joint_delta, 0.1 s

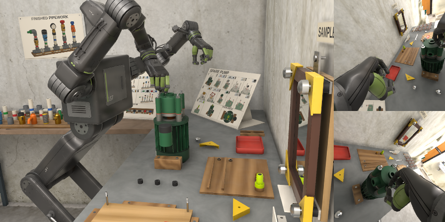R joints 137 -4 -96 115 113 -97 150, 285 34 259, 1 0 -100, 76 -65 0, 2, tips 17 35 106, 18 58 108, 7 45 63, -10 42 56, -22 42 51. L joints 115 86 -79 114 118 -75 4, 371 297 338, 0 -26 -97, -82 55 -15, 8, tips 18 -30 106, 18 -64 108, 6 -44 74, -10 -40 66, -22 -39 60. Torso joints 324. Base. Camera 724 -1033 487, -36 90 -25, 93 36 -5

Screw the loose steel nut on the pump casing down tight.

R502477484458547481551499t502506498i502491495m500500500r500500500l500500499 L500501500499501500498501t500500500i500500500m500500500r500500500l500500500 B500500500
